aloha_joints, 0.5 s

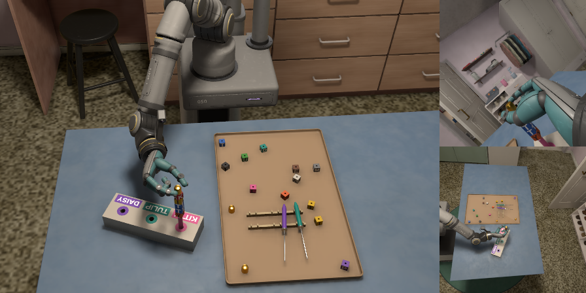R joints 23 42 -4 95 -47 -57 120, 654 -118 1018, 66 75 -4, 76 -66 1, 10, tips 12 23 104, 13 56 106, 6 36 59. Torso joints 514. Base. Camera 1356 -87 1852, -70 6 -71, 8 100 0
[0.403, 0.724, -0.063, 1.666, -0.815, -1.003, 2.093, 0.13, 0.012, 0.023, 0.104, 0.013, 0.056, 0.106, 0.006, 0.036, 0.059, 0.514, 0.000, 0.000, 0.000]

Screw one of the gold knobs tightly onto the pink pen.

[0.506, 1.015, -0.089, 1.130, -1.347, -1.286, 2.526, 0.13, 0.013, 0.023, 0.104, 0.013, 0.056, 0.106, 0.005, 0.036, 0.062, 0.514, 0.000, 0.000, 0.000]
